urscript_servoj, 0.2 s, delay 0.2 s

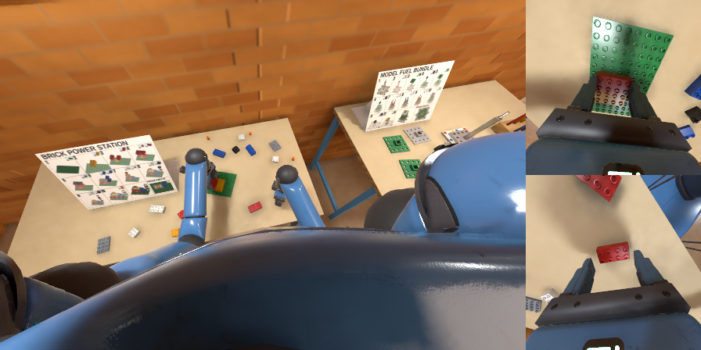R joints -14 -15 120 0 -106 -41, 330 -153 796, 0 0 -100, -82 57 0, 71. L joints -9 7 95 0 -103 -103, 477 154 787, 0 0 -100, 93 -38 0, 57. Torso joints 667. Base. Camera 91 -13 1571, 42 -9 -90, -22 -98 0
servoj([-0.2458, -0.2605, 2.1001, -0.0015, -1.8429, -0.7187]) # right
rq_move(64) # right
servoj([-0.1544, 0.1308, 1.6636, -0.0018, -1.7949, -1.8048]) # left
rq_move(102) # left
set_torso([0.667])
set_base([0.000, 0.000, 0.0000])

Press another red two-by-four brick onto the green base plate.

servoj([-0.1566, 0.1281, 1.6605, -0.0019, -1.7885, -1.8020]) # left
rq_move(128) # left
set_base([0.000, 0.000, -0.0001])
